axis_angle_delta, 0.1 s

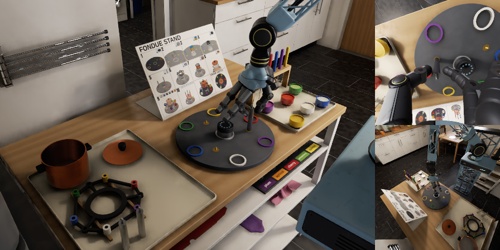R 553 -246 111, 1 1 -100, 40 91 1, 25, tips 0 -25 176, 30 123 158, 0 23 178, -30 120 161. Camera 71 637 727, 55 -61 -57, -74 -67 0

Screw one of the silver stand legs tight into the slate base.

position: -0.1 -0.1 0.0; rotation: 0.00 0.00 1.00 21.8; gripper: 2.5; thumb: 0.0 0.0 0.0; index: 0.0 0.2 -0.2; middle: 0.0 0.0 0.0; ring: 0.0 0.3 -0.3
